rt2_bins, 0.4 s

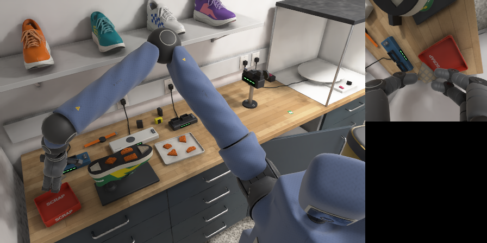R 788 -466 931, 32 -34 -88, 21 94 -28, 31, tips 0 -29 159, 15 27 161, -15 22 161. Base. Camera 415 305 1680, -13 -79 -59, -98 19 -4

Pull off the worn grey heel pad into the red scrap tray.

0 147 129 89 140 84 71 228 128 128 128 128 128 128 128 128 128 128 128 128
